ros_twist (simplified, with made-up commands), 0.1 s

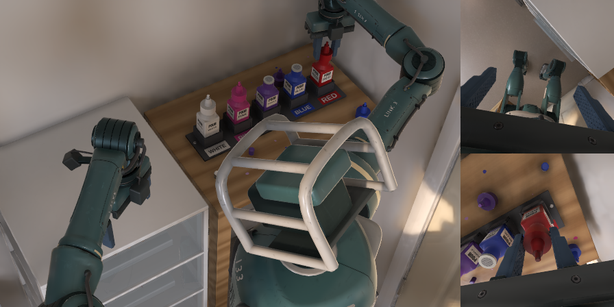R 238 -677 127, -1 0 -100, -72 -69 1, 35. L 348 58 274, 0 0 -100, 0 -100 0, 110. Base. Camera -120 653 1336, 27 -59 -77, -89 -45 3

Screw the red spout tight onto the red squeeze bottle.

right_twist: {linear: {x: 0.000, y: 0.000, z: -0.014}, angular: {x: 0.00, y: 0.00, z: 0.00}}
right_gripper: {position: 0.025}
left_twist: {linear: {x: 0.000, y: 0.000, z: 0.000}, angular: {x: 0.00, y: 0.00, z: 0.00}}
left_gripper: {position: 0.110}
cmd_vel: {linear: {x: 0.000, y: 0.000}, angular: {z: 0.00}}
